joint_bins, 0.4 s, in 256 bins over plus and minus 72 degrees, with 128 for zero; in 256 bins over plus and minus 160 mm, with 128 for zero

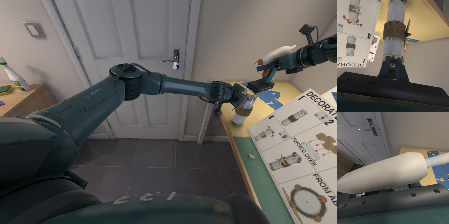R joints 98 10 -112 24 -30 49 -54, 764 -91 318, 53 60 -60, 77 -64 5, 55. L joints 83 15 -100 71 -149 24 -123, 682 -50 203, 74 -52 -44, 61 79 9, 16. Torso joints 474. Base. Camera 104 36 567, 65 32 -69, 44 -90 0

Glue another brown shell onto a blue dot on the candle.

128 128 128 128 128 129 128 122 128 129 128 129 127 129 128 28 128 128 128 128
